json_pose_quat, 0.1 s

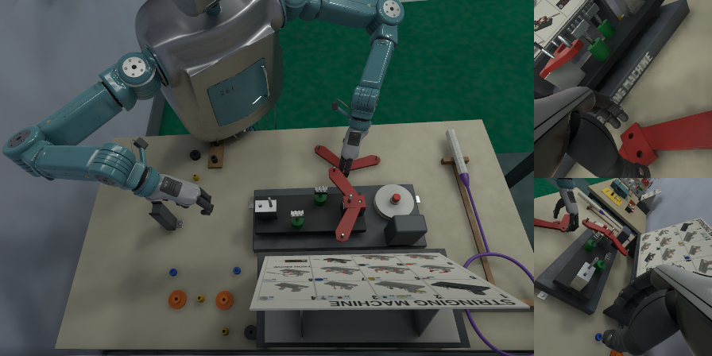R 427 -300 265, 0 0 -100, 73 68 1, 33, tips 15 23 124, 24 71 125, 6 71 125. L 463 181 29, 0 0 -100, -64 77 0, 66, tips 15 -7 125, 24 -88 125, 6 -88 125. Base. Camera 816 -279 972, -43 20 -88, 56 82 -9
{"right": {"position": [0.427, -0.300, 0.265], "rotation": [0.000, 0.399, 0.917, 0.003], "gripper": 0.033, "thumb": [0.015, 0.023, 0.124], "index": [0.024, 0.071, 0.125], "middle": [0.006, 0.071, 0.125]}, "left": {"position": [0.463, 0.181, 0.029], "rotation": [0.002, 0.338, -0.941, -0.001], "gripper": 0.066, "thumb": [0.015, -0.007, 0.125], "index": [0.024, -0.088, 0.125], "middle": [0.006, -0.088, 0.125]}, "base": [0.000, 0.000, 0.000]}

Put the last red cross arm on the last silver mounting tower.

{"right": {"position": [0.427, -0.300, 0.264]}, "left": {"position": [0.463, 0.181, 0.015], "rotation": [0.001, 0.338, -0.941, -0.001], "gripper": 0.062, "index": [0.024, -0.086, 0.125], "middle": [0.006, -0.087, 0.125]}}
